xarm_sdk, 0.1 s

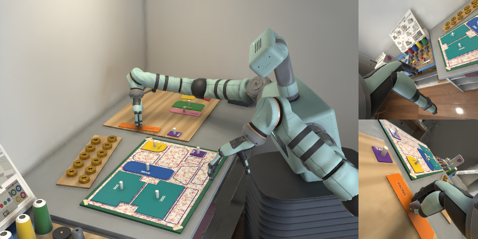R 621 -394 30, 0 0 -100, 15 99 0, 6, tips 13 28 104, 20 47 105, 5 46 105. L 418 373 256, 0 0 -100, -100 0 0, 81, tips 13 10 103, 18 -89 104, 3 -90 105. Base. Camera 683 1300 885, -13 -89 -44, -99 14 0
right.set_servo_cartesian([621.4, -394.2, 29.8, 179.8, -0.1, 171.1])
right.set_gripper_position(59)
right.move_thumb(12.9, 28.4, 104.2)
right.move_index(20.1, 47.5, 105.1)
right.move_middle(5.2, 45.6, 105.3)
left.set_servo_cartesian([418.0, 373.1, 256.0, 179.9, 0.0, -89.9])
left.set_gripper_position(850)
left.move_thumb(12.7, 10.4, 103.3)
left.move_index(17.8, -89.1, 104.3)
left.move_middle(3.4, -89.5, 105.2)
base.move(0.0, 0.0, 0.0)

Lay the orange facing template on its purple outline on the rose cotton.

right.set_servo_cartesian([620.6, -391.6, 49.1, 179.8, -0.1, 171.1])
right.set_gripper_position(4)
right.move_thumb(12.9, 32.5, 102.8)
right.move_index(19.2, 44.8, 105.2)
right.move_middle(5.1, 43.7, 104.0)
left.set_servo_cartesian([417.9, 373.0, 256.2, 180.0, -0.1, -89.9])
